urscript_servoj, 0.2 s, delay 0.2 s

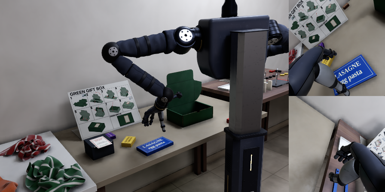R joints 54 69 -75 98 57 -39 28, 548 -362 184, 0 0 -100, 98 20 0, 40, tips 15 19 124, 21 74 125, 4 74 125, -12 75 121, -27 77 110. L joints -30 89 -73 138 -48 -76 139, 117 362 119, 0 0 -100, -91 -41 -1, 96, tips 15 13 123, 21 -106 124, 4 -106 125, -12 -107 122, -28 -105 102. Torso joints 830. Base. Camera -1103 656 658, 94 -19 -28, -21 -97 -7
servoj([0.9363, 1.2061, -1.3085, 1.7112, 0.9936, -0.6722, 0.4924]) # right
rq_move(148) # right
set_thumb([0.015, 0.019, 0.124]) # right
set_index([0.021, 0.074, 0.125]) # right
set_middle([0.004, 0.074, 0.125]) # right
set_ring([-0.012, 0.075, 0.121]) # right
set_little([-0.027, 0.077, 0.110]) # right
servoj([-0.5199, 1.5497, -1.2765, 2.4143, -0.8298, -1.3316, 2.4307]) # left
rq_move(0) # left
set_thumb([0.015, 0.013, 0.123]) # left
set_index([0.021, -0.106, 0.124]) # left
set_middle([0.004, -0.106, 0.125]) # left
set_ring([-0.012, -0.107, 0.122]) # left
set_little([-0.028, -0.105, 0.102]) # left
set_torso([0.830])
set_base([0.000, 0.000, 0.0000])

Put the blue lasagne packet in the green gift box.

servoj([0.9365, 1.2066, -1.3083, 1.7122, 0.9929, -0.6728, 0.4931]) # right
set_ring([-0.012, 0.074, 0.121]) # right
servoj([-0.5138, 1.5334, -1.2691, 2.3908, -0.8194, -1.3153, 2.4237]) # left
set_base([0.000, 0.000, -0.0003])
